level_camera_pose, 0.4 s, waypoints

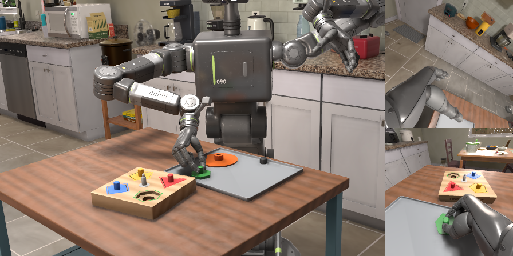R -13 563 1454, 43 80 -42, -70 0 -71, 6, tips 15 29 124, 16 56 126, 7 44 69, -10 40 61, -21 39 56. L 407 255 1505, -42 53 -73, -90 -36 25, 96, tips 15 12 123, 21 -106 124, 4 -106 125, -13 -107 122, -28 -104 102. Base. Camera 595, -2 29 96, 100 6 0
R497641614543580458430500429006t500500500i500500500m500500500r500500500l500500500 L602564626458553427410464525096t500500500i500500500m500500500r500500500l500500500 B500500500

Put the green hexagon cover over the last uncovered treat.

R497638614543580458430500429000t501512497i502488496m500500496r500500496l500500497 L602564626458553426410464525096
